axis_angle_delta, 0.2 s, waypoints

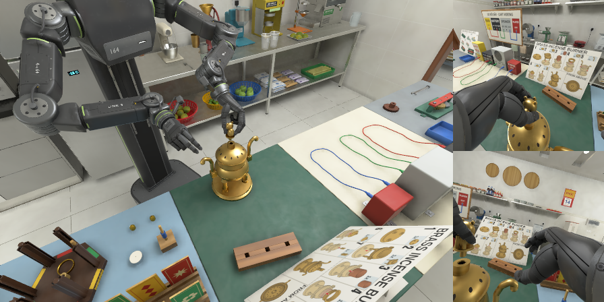R 594 -114 260, 66 24 -71, 71 -50 50, 46, tips 13 10 104, 20 69 106, 5 69 106, -8 34 56, -18 32 50. L 640 -5 276, 29 -57 -77, -85 -52 6, 16, tips 13 -24 105, 17 -54 106, 3 -52 106, -8 -33 56, -17 -33 50. Base. Camera 997 -406 705, -50 52 -69, 75 66 -4

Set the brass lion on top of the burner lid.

right position: 0.0 0.0 0.0; gripper: 4.6; thumb: 0.0 0.0 0.0; ring: 0.0 0.0 -0.1; little: 0.0 0.0 0.0
left position: 0.1 0.0 -0.9; rotation: -0.05 -0.98 0.21 0.1; gripper: 0.1; thumb: 0.0 -1.6 -0.5; index: 0.0 0.7 -0.2; middle: 0.1 0.8 -0.3; ring: 0.0 0.0 0.0; little: -0.1 0.0 0.0
base: 0.0 0.0 0.0
